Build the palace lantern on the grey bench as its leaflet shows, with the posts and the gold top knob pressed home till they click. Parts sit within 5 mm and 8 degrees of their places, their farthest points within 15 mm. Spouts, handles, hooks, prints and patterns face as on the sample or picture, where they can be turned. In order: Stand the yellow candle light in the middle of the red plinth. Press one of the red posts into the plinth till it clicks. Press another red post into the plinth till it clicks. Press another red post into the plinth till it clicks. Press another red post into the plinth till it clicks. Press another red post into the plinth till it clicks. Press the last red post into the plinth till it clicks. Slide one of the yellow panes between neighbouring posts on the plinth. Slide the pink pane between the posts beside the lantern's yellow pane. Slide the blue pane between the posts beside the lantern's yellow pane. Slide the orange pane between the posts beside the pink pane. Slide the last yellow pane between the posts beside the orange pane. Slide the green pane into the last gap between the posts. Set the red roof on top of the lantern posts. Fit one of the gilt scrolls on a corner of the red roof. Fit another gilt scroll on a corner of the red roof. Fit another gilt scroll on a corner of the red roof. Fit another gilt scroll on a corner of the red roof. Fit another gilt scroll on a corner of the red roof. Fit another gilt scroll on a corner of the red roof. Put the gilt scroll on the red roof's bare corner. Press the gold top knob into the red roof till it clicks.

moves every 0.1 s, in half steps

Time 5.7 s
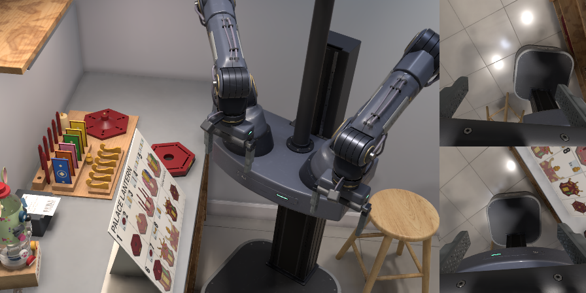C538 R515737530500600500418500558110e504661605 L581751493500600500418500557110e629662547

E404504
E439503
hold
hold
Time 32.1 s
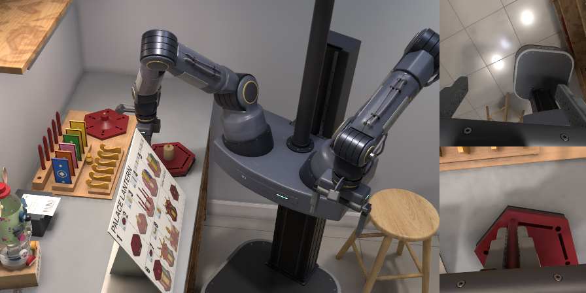C538 R452810629500600500508500600012e467689585 L581752493500600500418500557110e629662547

hold
hold
R502500502
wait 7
R502500502500500500518
hold
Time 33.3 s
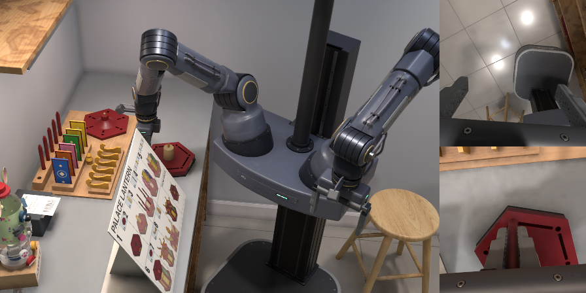C538 R452810629500600500508500600012e467689585 L581751493500600500418500557110e629662547

hold
R500500500
hold
hold
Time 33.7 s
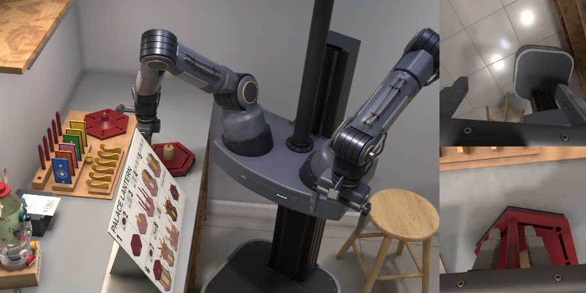C538 R452810629500600500508500600030e467689585 L581751493500600500418500557110e629662547

R502498502
hold
R502496502
R500490500
R502482500
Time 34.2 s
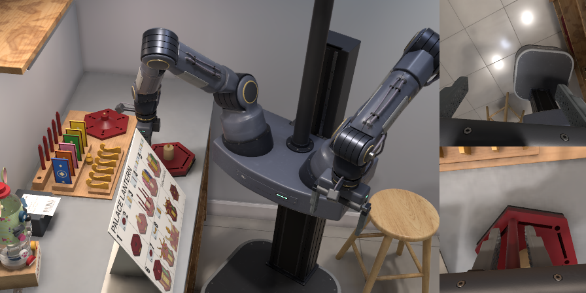C538 R451809629500600500508500600030e468688585 L581751493500600500418500557110e629662547

R502460502
R502432502e553464483
R502414500e568462476
R500410500e572466474
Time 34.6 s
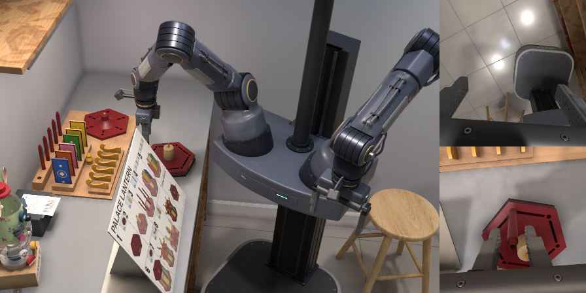C538 R452794629500600500508500600030e478681582 L581751493500600500418500557110e629662547

R486422497e554480477
R464446492500498500500e525496480
R437468484500496502500e497512484
R413484479500494502500
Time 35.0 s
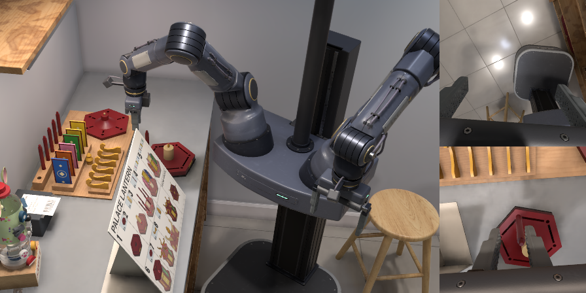C538 R441783626499600500506500600030e485680578 L581751493500600500418500557110e629662547

R401496474500494502500
R397500474500494502500
R397500474500494502500e452542495
R399500474500494504500e452544497
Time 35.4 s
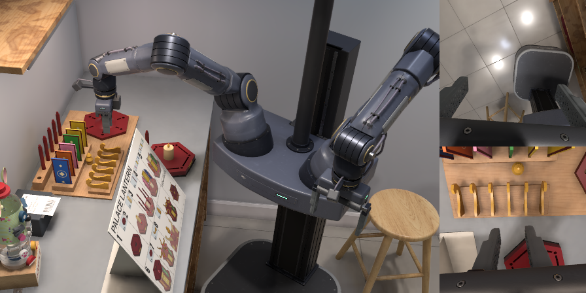C538 R419783620498600501501499600030e475687577 L581751493500600500418500557110e629662547

R399502474500494504500e452544503
R397500474498494504500e449546509
R399500474498494504500
R399500474500492504500
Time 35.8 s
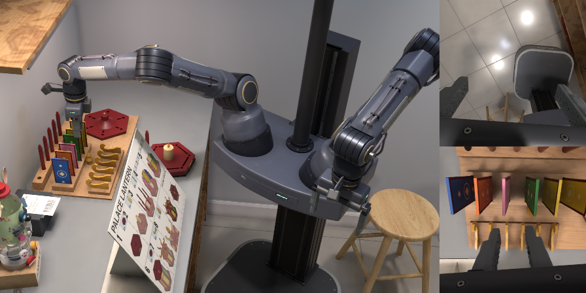C538 R399783615497600500497500600030e465697578 L581751493500600500418500557110e629662547

R397500474500492504500
R397502474500494504500
R407506478500496504500
R421510481498496504500e454564535
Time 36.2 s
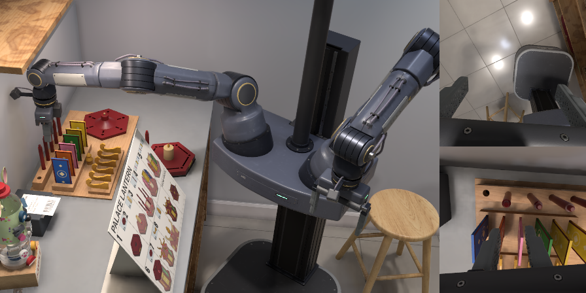C538 R374785608495600500492499600030e453710585 L581751493500600500418500557110e629662548

R445514487498496504500
R474516494
R492508498
R498502500
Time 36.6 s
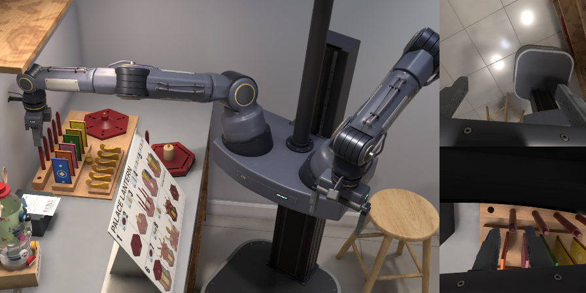C538 R369788607494600499491500600030e448718589 L581751493500600500418500557110e629662548

hold
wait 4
R504496500
hold
hold
